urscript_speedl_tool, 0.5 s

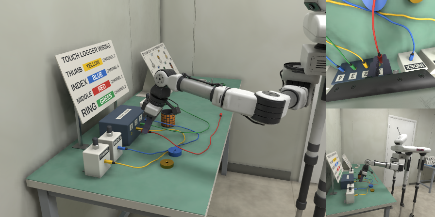R -69 483 1054, -34 94 9, -26 0 -97, 12. Base. Camera 563, 0 35 94, 100 1 0

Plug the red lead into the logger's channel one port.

speedl(in_tool([-0.016, -0.019, 0.052, 0.02, -0.01, 0.06]), a=5)
rq_move(254)
set_base([0.000, 0.000, 0.000])
